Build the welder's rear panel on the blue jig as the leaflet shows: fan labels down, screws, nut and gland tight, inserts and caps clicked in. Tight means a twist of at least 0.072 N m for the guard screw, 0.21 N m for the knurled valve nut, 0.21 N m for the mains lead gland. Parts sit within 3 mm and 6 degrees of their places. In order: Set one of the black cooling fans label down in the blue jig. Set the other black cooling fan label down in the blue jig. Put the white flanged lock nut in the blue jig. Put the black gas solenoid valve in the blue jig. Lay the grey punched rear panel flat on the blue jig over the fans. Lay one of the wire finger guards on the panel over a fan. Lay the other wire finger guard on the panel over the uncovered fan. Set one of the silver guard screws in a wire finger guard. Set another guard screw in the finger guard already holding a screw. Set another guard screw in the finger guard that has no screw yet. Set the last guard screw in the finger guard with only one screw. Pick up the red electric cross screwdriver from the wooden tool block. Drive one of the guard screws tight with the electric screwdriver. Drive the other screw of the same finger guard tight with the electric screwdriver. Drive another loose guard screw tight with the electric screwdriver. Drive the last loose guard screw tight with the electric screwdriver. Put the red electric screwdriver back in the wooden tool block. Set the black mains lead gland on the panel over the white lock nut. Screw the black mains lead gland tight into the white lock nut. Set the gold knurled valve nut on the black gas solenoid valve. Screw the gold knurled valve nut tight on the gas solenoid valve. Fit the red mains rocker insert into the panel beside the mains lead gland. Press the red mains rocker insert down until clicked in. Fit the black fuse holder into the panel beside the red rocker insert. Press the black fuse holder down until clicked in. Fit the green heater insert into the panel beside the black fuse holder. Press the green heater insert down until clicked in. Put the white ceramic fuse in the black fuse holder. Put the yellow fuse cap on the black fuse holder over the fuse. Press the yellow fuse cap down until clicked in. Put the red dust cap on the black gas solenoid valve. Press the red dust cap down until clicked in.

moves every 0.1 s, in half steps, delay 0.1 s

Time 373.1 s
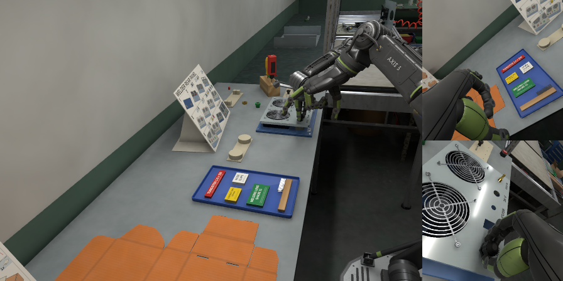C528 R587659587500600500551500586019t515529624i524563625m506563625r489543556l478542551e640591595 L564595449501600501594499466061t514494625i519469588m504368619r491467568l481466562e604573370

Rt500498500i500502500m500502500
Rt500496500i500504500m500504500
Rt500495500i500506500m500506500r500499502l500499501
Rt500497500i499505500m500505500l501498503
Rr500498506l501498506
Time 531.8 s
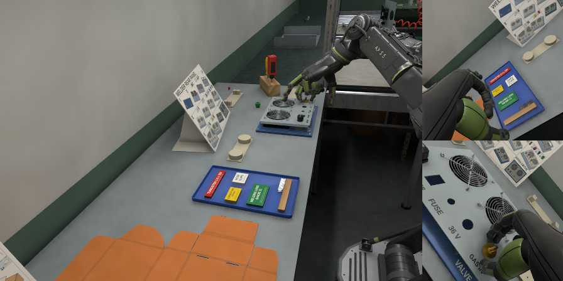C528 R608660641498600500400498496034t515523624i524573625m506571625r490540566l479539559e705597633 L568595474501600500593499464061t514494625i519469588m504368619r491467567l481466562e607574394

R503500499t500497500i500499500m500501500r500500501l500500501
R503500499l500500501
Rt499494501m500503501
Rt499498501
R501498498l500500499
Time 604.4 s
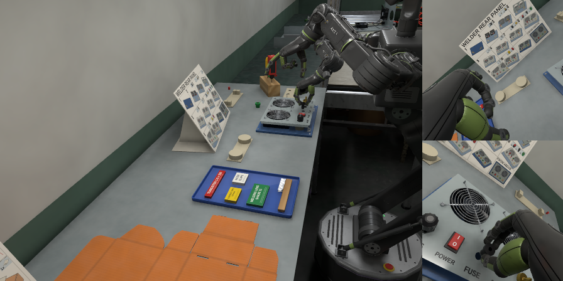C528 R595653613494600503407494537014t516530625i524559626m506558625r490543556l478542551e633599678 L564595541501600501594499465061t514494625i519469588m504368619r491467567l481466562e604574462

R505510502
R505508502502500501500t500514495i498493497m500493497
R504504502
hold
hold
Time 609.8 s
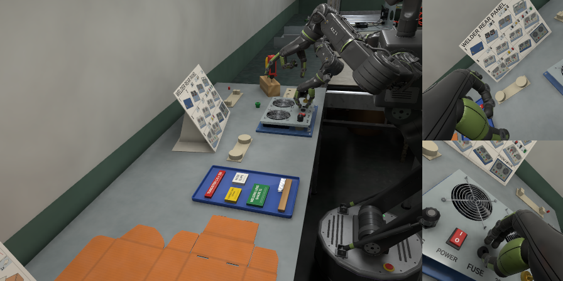C528 R595657614494600504407493537013t515532624i523559625m506561625r490541566l478539559e633601677 L564595541501600501594499465061t514494625i519469588m504368619r491467567l481466562e604574462

Rt500504500i500496500m500495500
Rt500504500i500495500m500495500
Rt500504500i500495500m500495500
Rt500504500
Rt500504500m500498500
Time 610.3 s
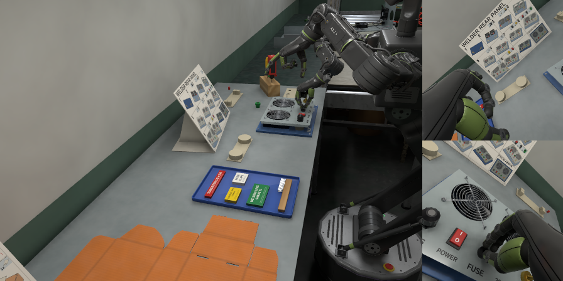C528 R595657614494600504407493537000t515537624i524552626m506553625r490541566l478539559e633601677 L564595541501600501594499465061t514494625i519469588m504368619r491467567l481466562e604574462

Rt500504500
R502498501498500499500t500504499i499497499m500497499
R502500501t502518492i497490496m499491495r500500498l501500498
R502502501498500499500t503524489i497488494m499488493r500500497
R504502500499500497500t502514494i498493497m499493496r500500497l501501497
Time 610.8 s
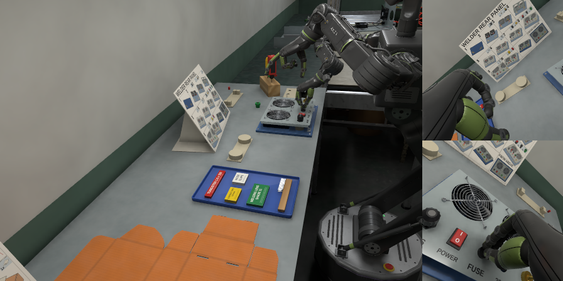C528 R595657614495600503407494537000t515542624i523550625m506549625r490541566l479539559e633601677 L564595541501600501594499465061t514494625i519469588m504368619r491467567l481466562e604574462

R504500500497500497500t501504499i500497499m501498499r500500497l501500497
R502500501t501500500i499499500m502500500r500500497l500500498
R502502501498500499500t500500499i500499499m501500500r500500497l500500498
R504502500499500497500r500501498
Rt500502499l500501499
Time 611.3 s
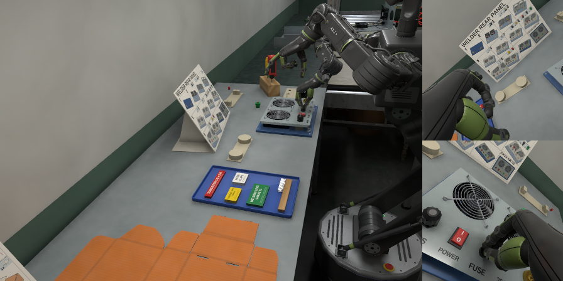C528 R595658613497600501407496537000t515541624i524550625m506549625r490540561l479540555e634602678 L564595541501600501594499465061t514494625i519469588m504368619r491467567l481466562e604574462

hold
R502498501i500498500
Rt500503500i499498500r500500501l500500501
hold
R502500501
R502504501
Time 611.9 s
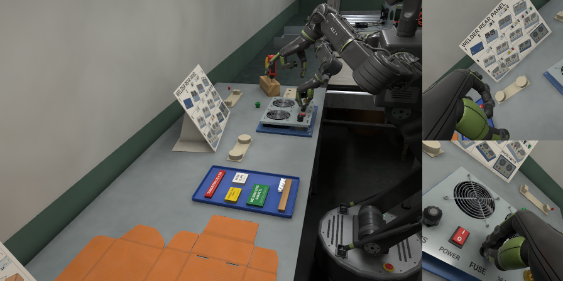C528 R596658613498600501407497537000t515541624i524550625m506550625r490541560l478541555e634602678 L564595541501600501594499465061t514494625i519469588m504368619r491467567l481466562e604574462

R504506502
R504504502
R504506502t502519492i497490496m499491495
Rt505534481i495482491m498484490r500500499l501500499
Rt507541473i494478488m498480487r500501498l500500498
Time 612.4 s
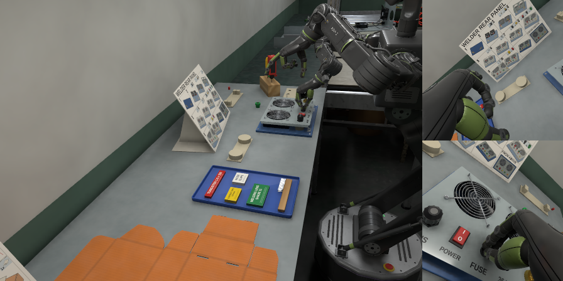C528 R596659613497600501407497537000t515542624i523550625m506549625r490541561l478541555e634602678 L564595541501600501594500465061t514494625i519469588m504368619r491467567l481466562e604574462

Rr500500497
Rt506537475r500501497l500501498
Rl500501498
Rr499501498
R504508500r499501499
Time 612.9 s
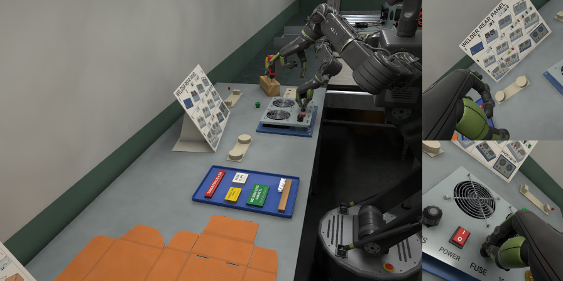C528 R595659613497600501407497537000t515547622i523549625m505547623r490542557l478541552e634603678 L564595541501600501594499465061t514494625i519469588m504368619r491467567l481466562e604574462

R504514500t505527484i495484492m499487492
R504516500
R504520500t505531481i495483491m499486491r500501498l500501499
R504522500t503524486i496488494m498490493l500501498
R506524501t502516491i498492496m499494496r500501498
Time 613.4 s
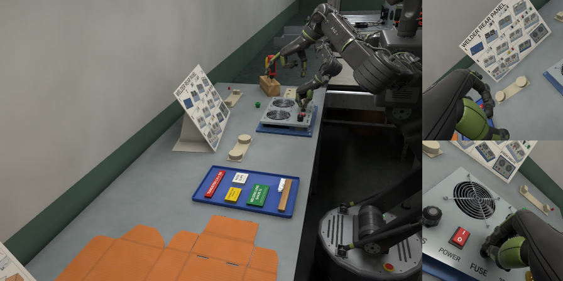C528 R595659613496600501407496537000t515547622i523548624m506547624r490543555l478542551e634603678 L565595541501600501594500465061t514494625i519469588m504368619r491467567l481466562e604574462

R506526501t500508495i500497499m498498499r500501498l500501498
R505528498t499500499i501501501m498502501r500501498
Rt499496500i501505502m500504502r500500501l500500501
R508526497i502505502r500499503l501498503
R507522499t501505498i501502501m500501501r500498505l501498504
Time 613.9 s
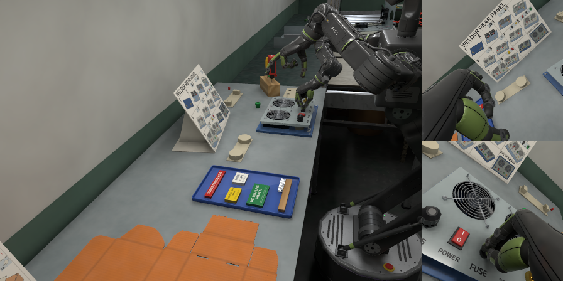C528 R595660614495600501407495538000t514543622i523545624m504548623r490544554l477543549e634603678 L565595541501600501594500465061t514494625i519469588m504368619r491467567l481466562e604574462

R507516499t503521490i498494496m499492496l501498504e498500499
R507510499t506536479i496486491m499485490l501499502
R508504497t507537476i494484490m500484489r500501499l501500499
Rt506531480
Rt506528481i495481490r500501498l500501498
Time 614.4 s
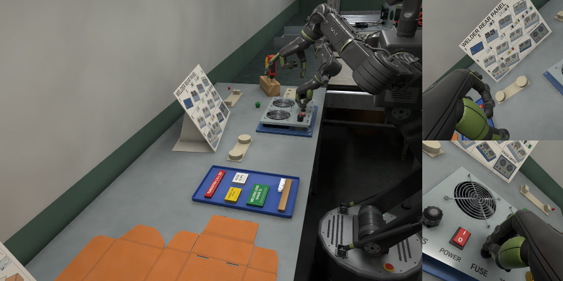C528 R595659613497600501407497537000t515553618i523548624m506546623r490542558l479541553e634602678 L564595541501600501594499465061t514494625i519469588m504368619r491467567l481466562e604574462

R506504501
Rm498484489
hold
R504500500t504526482i495483491m498486491
R504486502t501508493i499495497m499500498r500499502l500499501
R495470511t498479503i503516503m500519503r500499504l501498505
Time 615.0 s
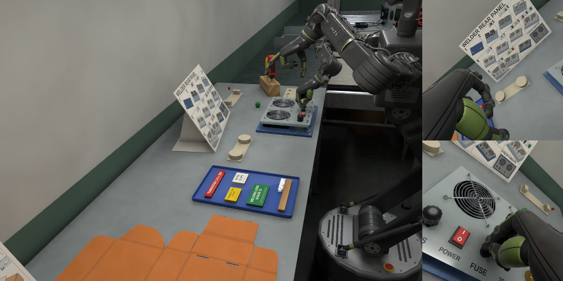C528 R595659613497600501407497537000t516554619i523548624m505545622r490543556l478542551e634602678 L564595541501600501594500465061t514494625i519469588m504368619r491467567l481466562e604574462

R477460531t497462504i504528504m500530504r500498505
R459462552t497461505m499528505r500499504l501499506
R444476565t498475502i501517500m500518502e537476535
R436490572t500491501i498506499r500500502l500499502e535482529
R435496574t501498501i497502498m501502499r500500502l500500502
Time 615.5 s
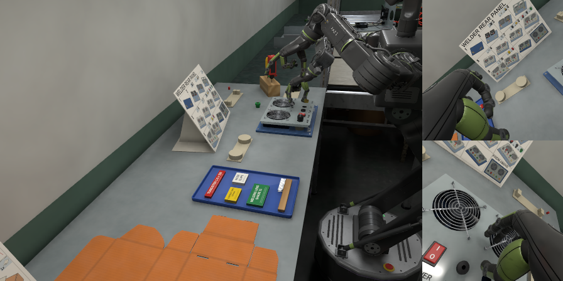C528 R587652623498600501407498537043t513518622i527576628m504576627r490541562l479539558e640596684 L564595541501600501594500465061t514494625i519469588m504368619r491467567l481466562e604574462

R437498575m501500499r500500502
R438498573r500500502
R435498574501500503500t501501501
R435498576r500499501e506494505
R437498575t501501501i499500499m501500499
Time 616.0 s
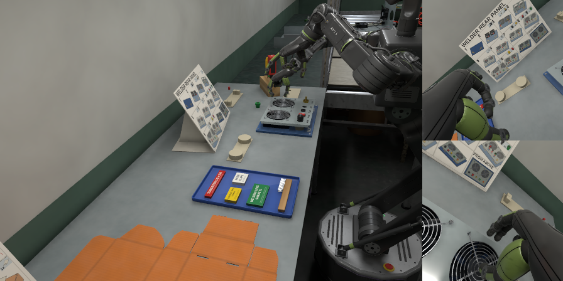C528 R569651643498600501407498537047t514516623i525578626m506578626r490541565l479539560e646596689 L564595541501600501594499465061t514494625i519469588m504368619r491467567l481466562e604574462

R435498574
R440504569
R448520562502500501500
R459532547
R478534525
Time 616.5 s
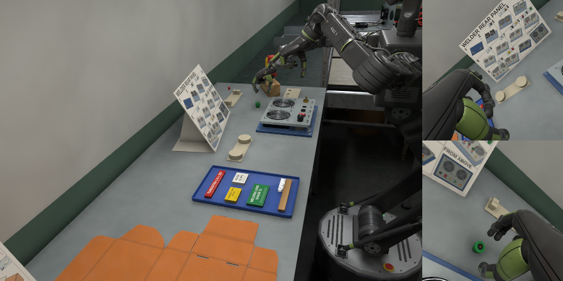C528 R553653662498600501407498537046t515517624i524577625m507578625r490540566l479539560e644596688 L564595541501600501594500465061t514494625i519469588m504368619r491467567l481466562e604574462

R494528508
R502516501
hold
hold
R503498499
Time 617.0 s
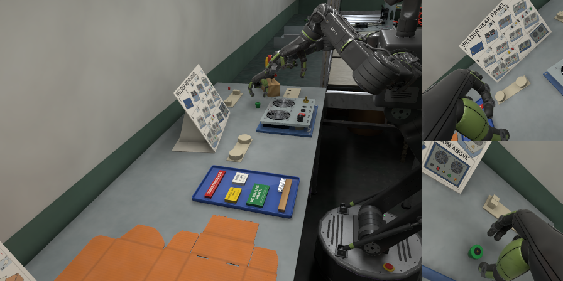C528 R550659666498600502407497537046t515517624i524577625m507578625r490540566l479539560e643600686 L564595541501600501594499465061t514494625i519469588m504368619r491467567l481466562e604574462

hold
hold
R503498499
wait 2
R498510499e494500495
R495524498497500501500
R495534498
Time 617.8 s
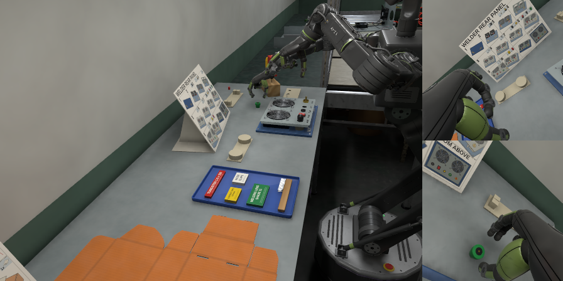C528 R549661665498600502407497537046t515517624i524577625m507578625r490540566l479539560e643600686 L564595541501600501594500465061t514494625i519469588m504368619r491467567l481466562e604574462

R498540499
R502538501
R503530499
R502514501
hold
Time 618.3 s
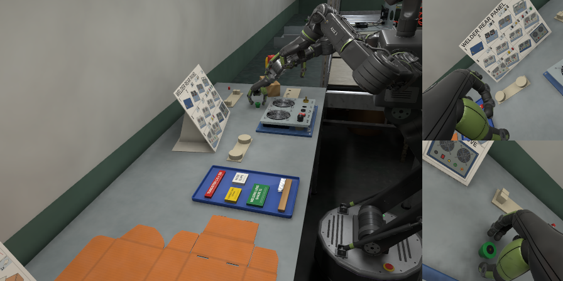C528 R548670665498600501407497537046t515517624i524577625m507578625r490540566l479539560e641605684 L564595541501600501594499465061t514494625i519469588m504368619r491467567l481466562e604574462

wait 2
Rt500505500i500495500m500496500
hold
Ri500495500m500496500
Rt500504500i500495500m500496500
Rt500504500i500495500m500496500
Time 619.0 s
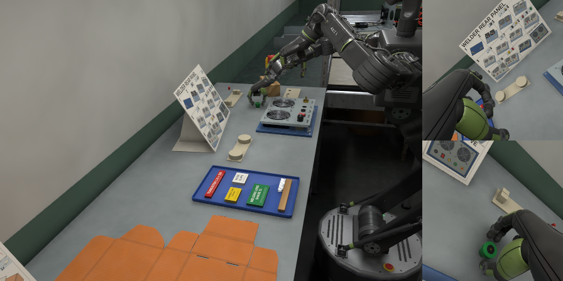C528 R548671665497600501407497537037t515521624i524573625m507574625r490540566l479539560e641605684 L564595541501600501594499465061t514494625i519469588m504368619r491467567l481466562e604574462

Rt500504500i500495500m500496500
Rt500504500i500495500m500496500
Rt500505500i500495500m500496500
Rt500505500i500495500m500496500
Rt501500500i501500500m500496501
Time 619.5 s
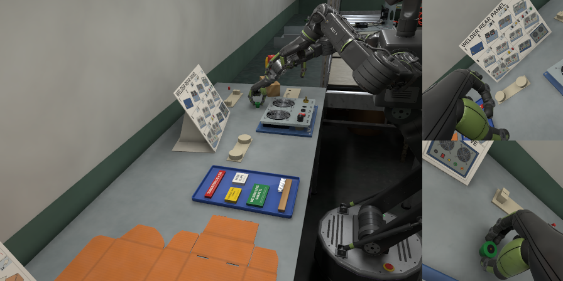C528 R548671665497600501407497537025t515526625i524565625m506568625r490540566l479539560e641605684 L564595541501600501594499465061t514494625i519469588m504368619r491467567l481466562e604574462

Rt500499500i500501500m500496501
Rt501505499i499497499m500500499
Rt501512497i499494498m500498498r500501498l500500498
Ri499494499r500500497
Rm500497499l501500497
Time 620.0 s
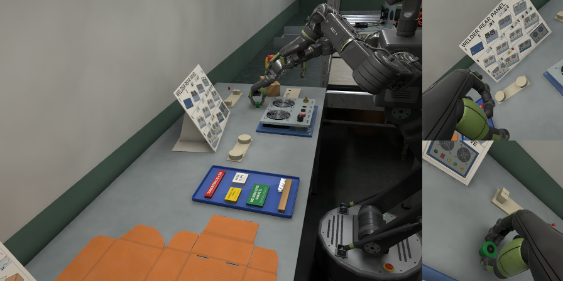C528 R548671665497600501407497537023t515527625i524565625m507566625r490540565l479539560e641605684 L564595541501600501594499465061t514494625i519469588m504368619r491467567l481466562e604574462

Rt500511498i499493499m500496499r500500497
Ri499493498r500500497l501501497
Rr500500497
Rt501511497i499493498m499495498r500500497l500500498
R502488501t502512497r500500497l500500498
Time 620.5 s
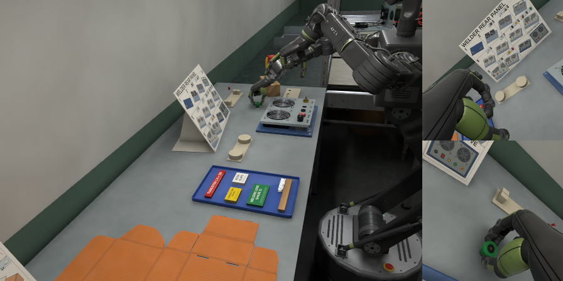C528 R548671665497600501407497537022t514528625i524564626m507566625r490540561l479540555e641605684 L564595541501600501594499465061t514494625i519469588m504368619r491467567l481466562e604574462

R502470501l500500498
R503442499i499493498r499501498l500501498e502470505
R504416500t502513496l500501498e503456508
R518406490500502500500e507454510
R541414473501506498500t502514496i499492498m500495498r500502499l500501499e517458516
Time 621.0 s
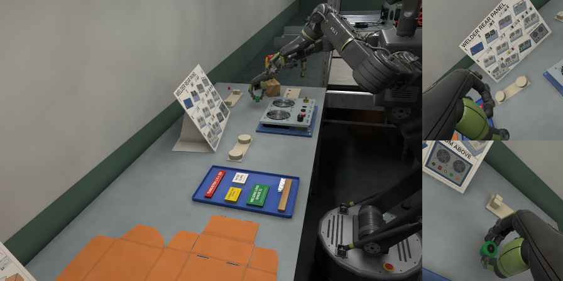C528 R548660665497600501407497537021t515528625i524564626m506565625r490541557l478541552e642599686 L564595541501600501594500465061t514494625i519469588m504368619r491467567l481466562e604574462

R563434454500508500500m500494498e523466517
R582470445501510498500e520482514
R588486437500512500500i498491497r500501499
R593498432498514499500
R593500432499514497500
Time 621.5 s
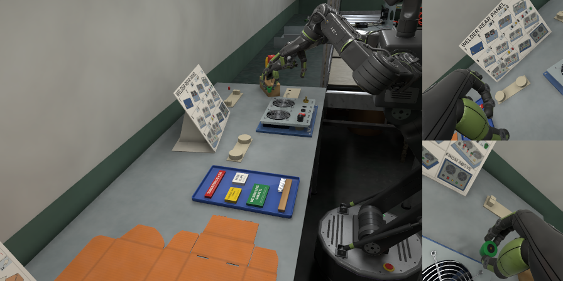C528 R565646653497600501410497544021t515529624i524564626m506565625r490543556l478542551e648592690 L565595541501600501594499465061t514494625i519469588m504368619r491467567l481466562e604575462

R592502434501514498500e490498493
R592500434501512498500e482496487
R592500434499512497500e476498485
R586508438499512497500e467506476
R576524445501512498500e460518473
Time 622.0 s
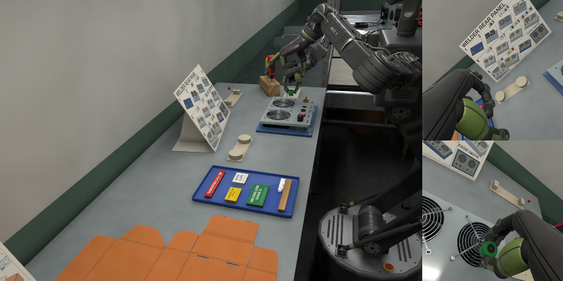C528 R588646635497600502416497555021t515528624i524564625m506565625r490543556l478542551e645592688 L564595541501600501594500465061t514494625i519469588m504368619r491467567l481466562e604574462

R556532460
R532536477498504499500
R515530491
R505516498
hold
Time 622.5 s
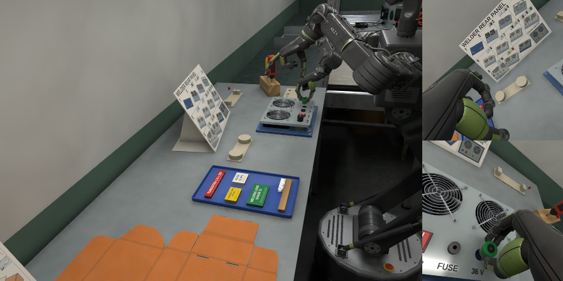C528 R600654626498600502420497560021t515528624i524564625m506565625r490543556l478542551e639598683 L564595541501600501594499465061t514494625i519469588m504368619r491467567l481466562e604574462

hold
hold
R504504502497500501500
R505508504495500502500
R506512505495500502500
R506510505494500504500
